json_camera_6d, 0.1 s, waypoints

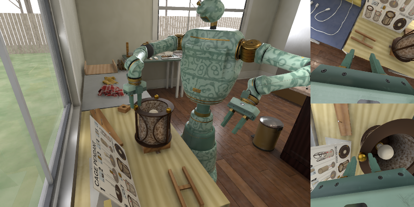R -102 6 919, -2 89 45, 75 -29 60, 35. L 309 100 733, -56 82 8, -48 -40 78, 47. Base. Camera 698, 2 -89 -45
{"right": {"position": [-0.102, 0.006, 0.919], "rotation": [-0.663, -0.349, 0.662, 0.748, -0.288, 0.598], "gripper": 0.035}, "left": {"position": [0.309, 0.100, 0.733], "rotation": [-0.675, -0.401, -0.620, -0.478, -0.402, 0.781], "gripper": 0.047}, "base": [0.000, 0.000, 0.000]}

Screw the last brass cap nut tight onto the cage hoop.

{"right": {"position": [-0.102, -0.010, 0.913], "rotation": [-0.666, -0.349, 0.659, 0.746, -0.289, 0.600], "gripper": 0.035}, "left": {"position": [0.310, 0.100, 0.734], "rotation": [-0.678, -0.404, -0.614, -0.472, -0.401, 0.785], "gripper": 0.047}, "base": [0.000, 0.000, 0.000]}
